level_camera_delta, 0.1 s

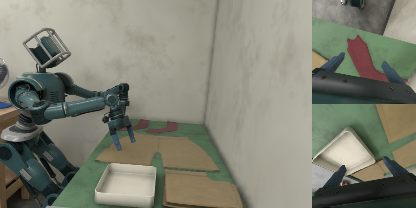R -106 402 1058, 38 91 -17, 41 0 91, 110. L -213 456 1766, 0 100 0, 4 0 100, 110. Base. Camera 551, 1 20 98, 100 -7 0

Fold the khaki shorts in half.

R496501504501503501460 L503502497500505500460 B500500500
